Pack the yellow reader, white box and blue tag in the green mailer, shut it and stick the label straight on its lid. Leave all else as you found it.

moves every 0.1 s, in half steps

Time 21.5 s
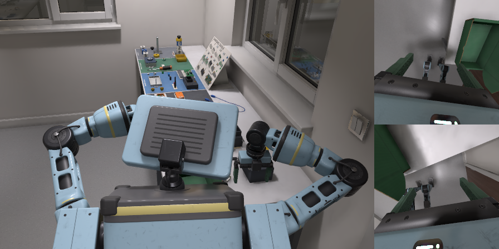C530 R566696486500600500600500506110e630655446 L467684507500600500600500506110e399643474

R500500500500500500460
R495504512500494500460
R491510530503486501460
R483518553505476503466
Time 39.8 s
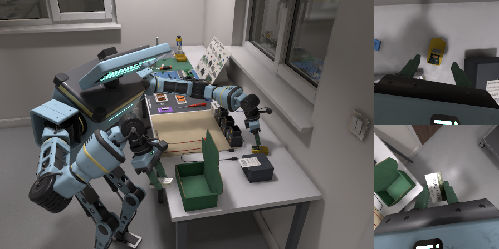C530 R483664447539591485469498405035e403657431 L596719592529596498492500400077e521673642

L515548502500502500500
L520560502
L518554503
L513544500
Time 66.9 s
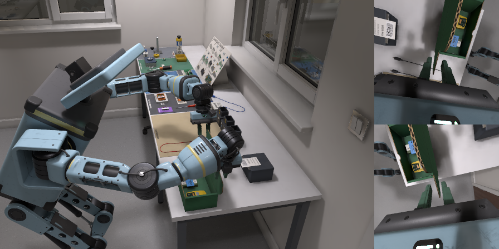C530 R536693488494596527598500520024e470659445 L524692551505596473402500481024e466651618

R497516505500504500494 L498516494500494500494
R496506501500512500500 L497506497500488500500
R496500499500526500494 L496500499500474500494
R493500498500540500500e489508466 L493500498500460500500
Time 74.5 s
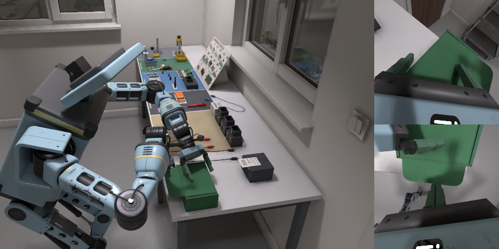C530 R484708508515598509553500415000e461671427 L522717521544564437422491437108e463667622

R486528569499494503500 L502504499502500493500
R492514534 L502504499
R498504507
hold
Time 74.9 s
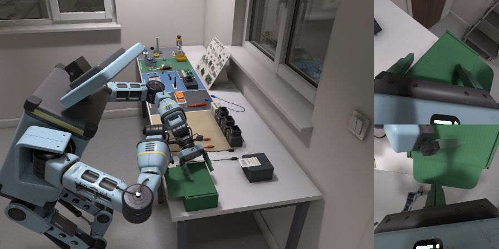C530 R483711514515599509554499416000e465673435 L522717521545564437422493438108e463667623

R502500499
R501510502
R497534503 L501506502
R495552504502502499500
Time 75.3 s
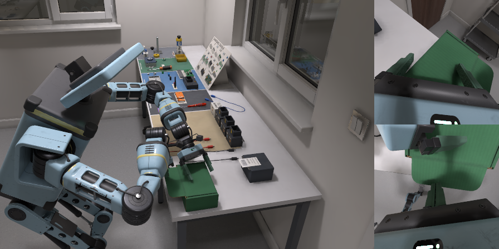C530 R482716515515598509554500416000e464675435 L522717521545563437422493438108e463667623

R497556503 L503508501
R499552503500502500500
R499546503
R497548503
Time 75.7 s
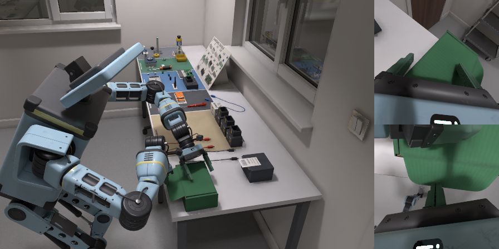C530 R482725515516598509553499415001e463680435 L522717521545563436422492438108e463667623

R496548501
R498540501
Re497506499
R499516498
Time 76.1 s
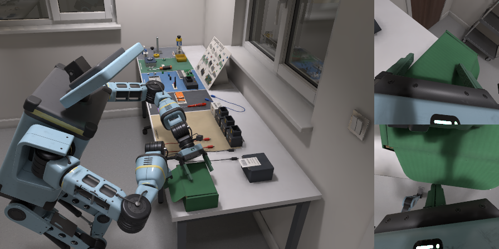C530 R481731515515598509553500415000e461684435 L522717521544563436422492438108e463668623

R504506499
hold
R504498501 L501508502503500503500
R506490500 L499506503501502516500
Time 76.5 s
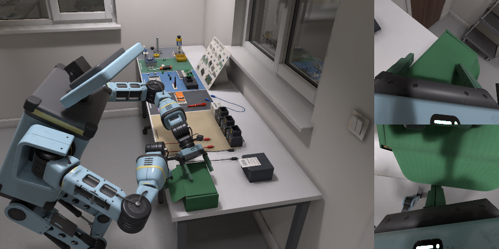C530 R482732515515598509553500415000e461684435 L521717521543564436422490438108e463667623

R509482501 L499498503499502530500
R511478503 L496492501494502535500
R513476502 L494490500493502538500
R516472503 L496490499493502538500
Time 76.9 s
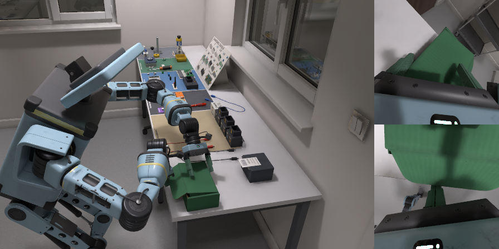C530 R483727516514599509553500415000e462682435 L522715522525570433427469440109e464665621

R518468505 L499492498491500538500
R521466506 L501492497491500538500e507512475
R523468506 L503492497492500540500
R526470504 L505492496492500540500
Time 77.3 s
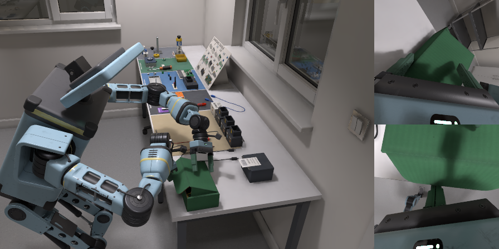C530 R487721516515599509553500415000e464678437 L523713522506570429439447442108e466667616

R529474506 L505494496491500538500
R534478508 L505494496491500538500
R538484509503500497500 L506494498492500536500
R538490509504500492500 L503496497494502527500
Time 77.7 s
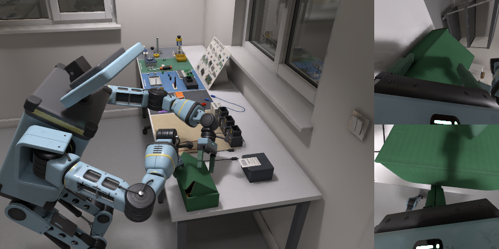C530 R494717518516598510553500415000e466676439 L525711523489566426454430445108e467670607

R538496507507500487500 L501498497495502518500
R536500508510500484500 L499498496497500509500
R531500507510500484500 L499500496497500505500
R518500505507500489500
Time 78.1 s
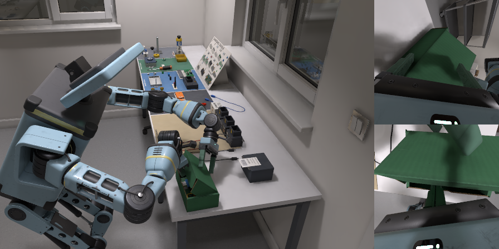C530 R500717519525596515553500415000e465676438 L526711523485564425458427446108e468670603

hold
hold
R504510499 L495502497501498491500
R506520500500498500500e500502500 L491504497504496478500
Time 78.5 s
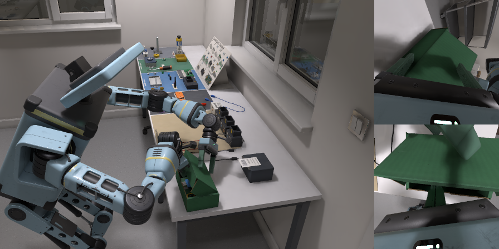C530 R501718519526595517553500415000e465677438 L525712522489566426454430445108e468670604

R506524500 L489506497504498474500e492490549
R506522500500498500500 L489506499504498474500
R508522500500496500500 L489506497506498473500
R509520501 L488510495506500473500
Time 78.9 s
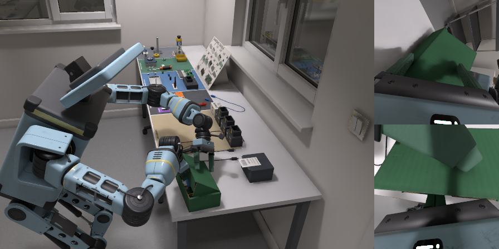C530 R502723519527595517554499416000e464679437 L524712522505569428442443441109e466668614

R501494502 L486512494507502477500
R489468499 L490512495506502479500
R479458494 L493510498506500477500
R472466492 L496510499507500477500
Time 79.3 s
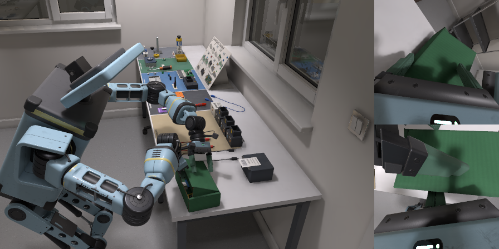C530 R499718518526595517555500416000e464677436 L522714522517570431434456439108e465666618

R467476494 L497512499507500477500e500478508
R464482492499498503500 L497514499509500474500e499480509
R461484489497500503500 L498514501510502472500e500480506
R457486488497500505500 L500510500508502470500
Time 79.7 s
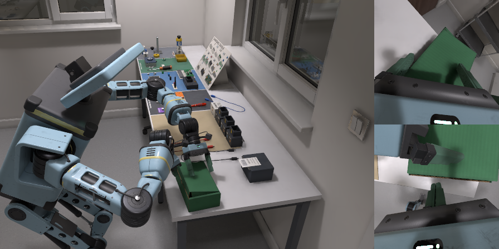C530 R491714517524596516555500416000e464676434 L522716522530569435427473437108e465662621

R459484490497500505500 L500510500508500470500
R466480492497500505500 L500508500506500473500
R471480494497500505500 L500508500507500475500
R475482495497500505500 L501508502506500477500
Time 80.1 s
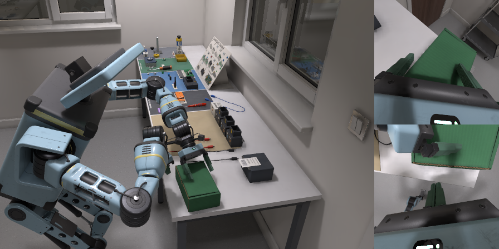C530 R484710515521597515555500416000e464674433 L522717522542565437423489437108e464661622

R484488497497500503500 L502506499504500486500
Re503490501
hold
R502500499 L503502501
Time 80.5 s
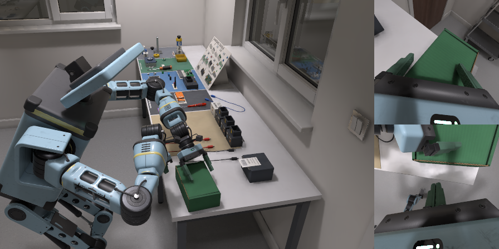C530 R482708515520597513555500416000e464672433 L522718522546564438423494437108e464663622

R503500497 L501498502
R517498488500496500500 L501482502
R535496479499490503500 L504462501501500497500e503468501
R556494464497486503500 L515460508508502491500e503462501
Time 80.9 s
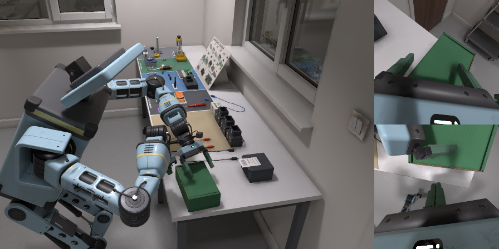C530 R488708511518597513559500419000e463672431 L523713522547564439423496437108e464660623

R571492453497482503500 L527472519517504486494
R584490447497480503500 L544476534528506477500
R591488442497478503500 L558476545538508467494
R592488440495476504500 L569478554546508465494
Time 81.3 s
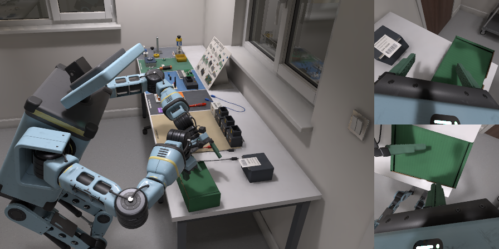C530 R506706499513598514571500429000e462669427 L533707530557566452422526444096e465652621

R590488441495476504500e506474505 L574482557548508464500e504458480
R584490447494480502500 L574486557549510464494e505464475
R575492452496482501500 L572492557552514465500e506472473
R557494461496484501500 L567498553551514469494
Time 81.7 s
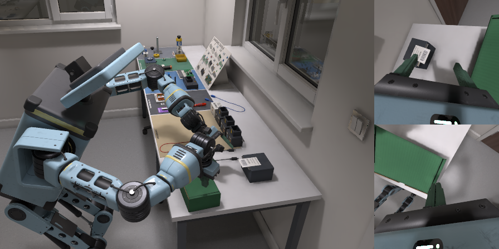C530 R524704488508599512580501441000e464664429 L549705543571564471429563468084e466644617

R542496472496488501500 L558502545544512474500
R521496487 L546506528532510482494
L538514515519506488500
L534520502508502493494
